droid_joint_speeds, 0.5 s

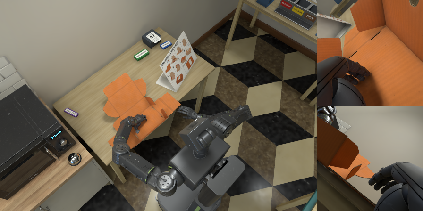R joints -11 61 -46 93 58 53 -12, 402 -292 774, 79 31 -53, 49 20 85, 70, tips 13 -2 105, 17 81 105, 4 81 105, -10 81 102, -23 82 89. L joints 80 14 -118 64 -46 31 118, 544 -24 793, 0 -3 -100, -11 99 -3, 81, tips 13 8 102, 18 -89 104, 3 -90 105, -11 -90 102, -23 -87 86. Torso joints 720. Base. Camera -106 399 2437, 36 -33 -87, -70 -71 -2

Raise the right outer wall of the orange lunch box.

[0.14, -0.19, -0.11, -0.35, -0.20, 0.08, 0.19, 0.13, 0.000, 0.000, 0.000, 0.000, 0.000, 0.000, 0.000, 0.000, 0.000, 0.000, 0.000, 0.000, 0.000, 0.000, 0.000, 0.00, 0.00, 0.00, 0.00, 0.00, 0.00, 0.00, 0.13, 0.002, -0.002, 0.002, 0.000, 0.000, 0.000, 0.000, 0.000, 0.000, 0.000, 0.000, 0.000, 0.000, 0.000, 0.000, 0.000, 0.000, 0.000, 0.000]
